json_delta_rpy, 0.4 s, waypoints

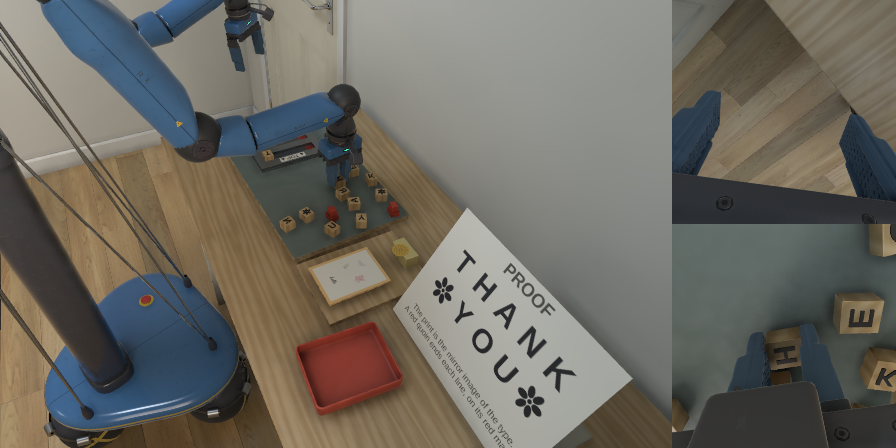R 525 -328 40, 1 9 -100, 99 -16 0, 27. L 612 143 159, 9 -4 -100, -93 -35 -7, 94. Camera -132 -1029 817, 49 52 -70, 73 -68 0

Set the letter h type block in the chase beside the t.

{"right": {"position": {"x": -4.0, "y": 18.0, "z": 44.6}, "rotation": {"roll": -0.6, "pitch": -3.3, "yaw": -12.6}, "grip": 0.00}, "left": {"position": {"x": -0.1, "y": 0.0, "z": 0.2}}}
